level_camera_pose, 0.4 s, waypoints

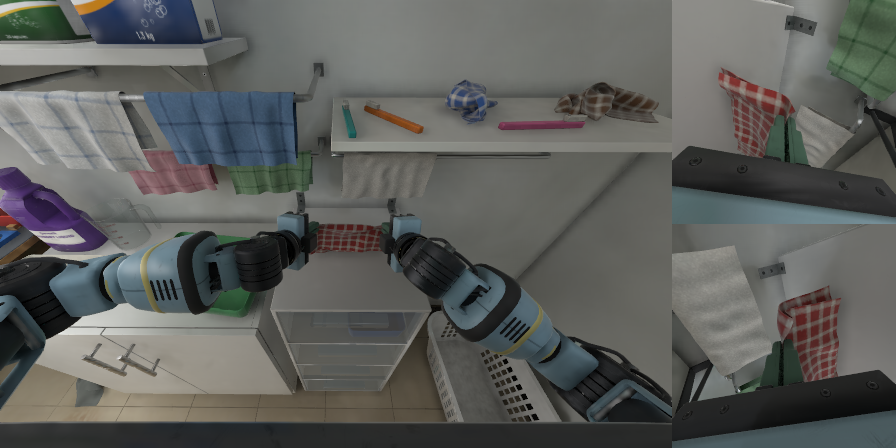R 125 385 396, -14 43 89, 1 90 -44, 3. L -55 385 400, 34 42 84, 3 -90 43, 2. Base. Head 0 43. Camera 1398, 0 68 73, 100 0 0
R531596349486543589501590456003 L486596350534542584503410543002 B500500500 E500500

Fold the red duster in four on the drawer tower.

R531604345486544589501590456005 L486604346534542584503410544000
